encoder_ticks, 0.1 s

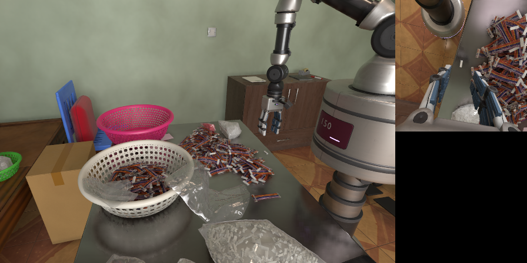R joints 51 55 127 -4 -1 -142, 241 -263 876, 0 1 -100, 100 8 0, 54. Torso joints 203. Camera 750 591 1311, -18 -88 -43, -98 19 1
2632,2670,3490,2008,2035,431,54,203

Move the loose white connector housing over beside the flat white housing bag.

2633,2752,3456,2046,1983,338,54,203
